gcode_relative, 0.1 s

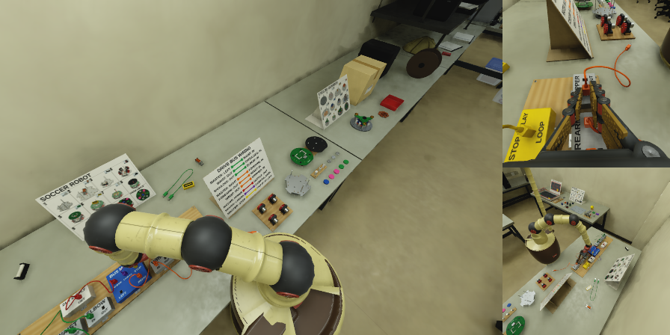R 484 134 81, -5 -81 -59, -100 5 2, 15. Base. Camera 32 145 1076, 44 -42 -79, -69 -72 1

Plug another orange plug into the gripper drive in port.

G91 G1 X-0.2 Y-0.2 Z-1.9 A0.3 B0.1 C0.0 S0.0
